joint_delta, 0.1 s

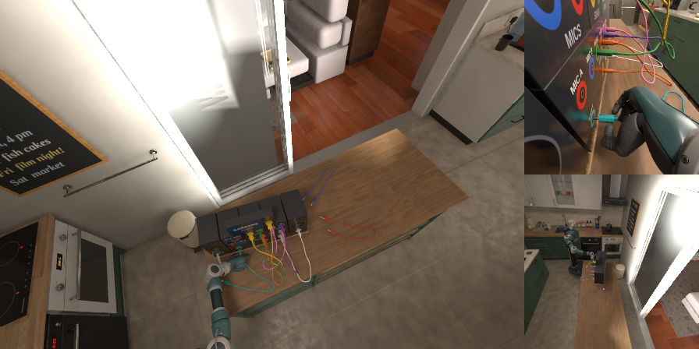R joints 80 29 -96 62 -143 69 -41, 771 -232 896, 54 14 -83, 22 -98 -2, 11, tips 18 28 107, 17 65 108, 6 43 74, -10 41 66, -22 40 58. Torso joints 687. Base. Camera 530 -597 2213, 49 23 -84, 22 -97 -14

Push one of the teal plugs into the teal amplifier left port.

R503510500514502505499501t500500500i500500500m500502505r500500500l500500500 B500500500
